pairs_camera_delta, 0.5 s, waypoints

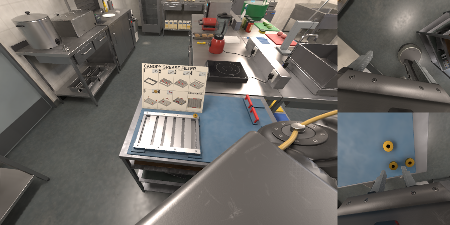R 577 216 658, 0 67 74, 99 8 -7, 42. L -600 288 244, 0 67 74, 82 -42 38, 110. Base. Head -35 48. Camera 700, 0 -67 -74

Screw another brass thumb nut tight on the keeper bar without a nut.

R: position x=-1 y=+25 z=+31 rotation rx=+0.1 ry=+0.2 rz=+0.0 | L: position x=+0 y=+0 z=+0 rotation rx=+0.0 ry=+0.0 rz=+0.0 | base forward=+0 left=+0 turn_left=+0.0
